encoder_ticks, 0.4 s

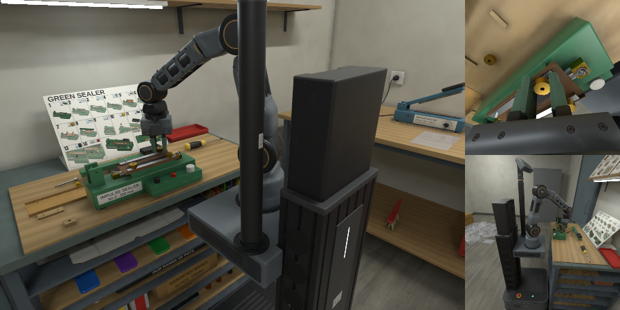R joints -25 4 120 0 56 60, 383 153 120, 0 1 -100, -57 -82 0, 21. Torso joints 430. Base. Camera -452 576 467, 68 -62 -39, -68 -74 -2
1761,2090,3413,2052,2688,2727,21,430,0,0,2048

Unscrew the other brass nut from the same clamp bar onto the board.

1761,2091,3412,2054,2685,2130,11,430,0,0,2048
